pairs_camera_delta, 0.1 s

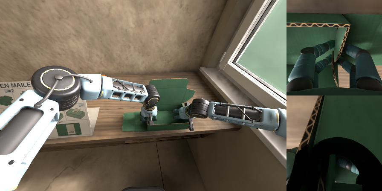R 233 121 654, -1 30 95, -100 3 -3, 9, tips 19 -16 107, 19 9 104, -19 11 104, -19 -14 105. L 29 137 622, -1 63 78, -100 5 -5, 0, tips 18 9 128, 19 -4 128, -19 -7 129, -19 7 130. Base. Head -1 45. Camera 551, 0 -71 -70

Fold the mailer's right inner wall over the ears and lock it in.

R: position x=+3 y=+8 z=+11 rotation rx=+1.8 ry=-1.1 rz=+0.1 grip=-9 thumb thumb_x=+0 thumb_y=+5 thumb_z=-2 index index_x=+0 index_y=-5 index_z=-1 middle middle_x=+0 middle_y=-3 middle_z=+0 ring ring_x=+0 ring_y=+7 ring_z=-2 | L: position x=+2 y=+9 z=+8 rotation rx=-0.1 ry=+0.1 rz=+0.0 thumb thumb_x=+0 thumb_y=-12 thumb_z=-4 index index_x=+0 index_y=+15 index_z=-8 middle middle_x=+0 middle_y=+17 middle_z=-9 ring ring_x=+0 ring_y=-19 ring_z=-10 | base forward=+0 left=+0 turn_left=+0.0
